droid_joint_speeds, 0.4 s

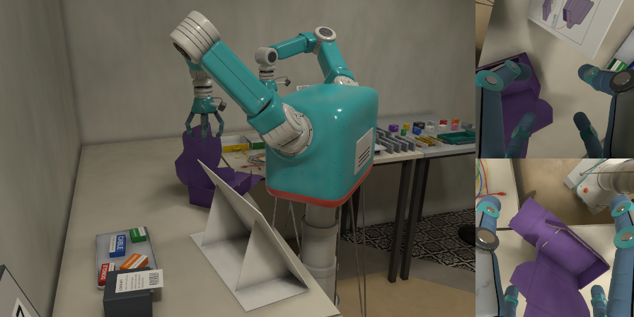R joints 123 76 -100 127 121 -80 -22, 330 -238 1143, -2 -2 -100, 1 100 -2, 126, tips 0 -73 124, 73 0 123, 0 73 123, -73 0 123. L joints 143 63 -122 123 132 -64 2, 339 186 1151, 0 -1 -100, -50 87 -1, 66, tips 0 40 123, 40 0 124, 0 -40 123, -40 0 123. Torso joints 488. Base. Camera -419 1254 1538, 48 -81 -34, -86 -51 -1

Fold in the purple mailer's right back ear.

[-0.01, 0.00, -0.01, -0.02, -0.01, 0.00, -0.02, 0.00, 0.000, 0.000, 0.000, 0.000, 0.000, 0.000, 0.000, 0.000, 0.000, 0.000, 0.000, 0.000, -0.02, -0.02, 0.00, -0.03, 0.00, 0.00, -0.01, 0.48, 0.000, 0.000, 0.000, 0.000, 0.000, 0.000, 0.000, 0.000, 0.000, 0.000, 0.000, 0.000, 0.000, -0.008, 0.000, -0.059]
